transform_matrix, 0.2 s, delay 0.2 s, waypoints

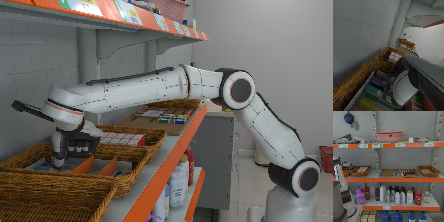R 707 204 28, 33 -18 -93, 6 -98 21, 1, tips 24 50 155, 26 82 157, 9 62 95, -14 59 85, -31 57 77. Base. Camera 227 1009 357, 22 -96 -19, -97 -23 1
matrix: 0.942 0.061 0.330 0.707 0.125 -0.977 -0.176 0.204 0.311 0.207 -0.928 0.028; gripper: 0.001; thumb: 0.024 0.050 0.155; index: 0.026 0.082 0.157; middle: 0.009 0.062 0.095; ring: -0.014 0.059 0.085; little: -0.031 0.057 0.077
base: 0.000 0.000 0.000

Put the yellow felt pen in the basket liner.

matrix: 0.942 0.061 0.330 0.706 0.125 -0.977 -0.176 0.204 0.311 0.207 -0.928 0.029; gripper: 0.004; thumb: 0.024 0.049 0.155; index: 0.025 0.085 0.157; middle: 0.009 0.063 0.100; ring: -0.014 0.057 0.091; little: -0.030 0.057 0.079
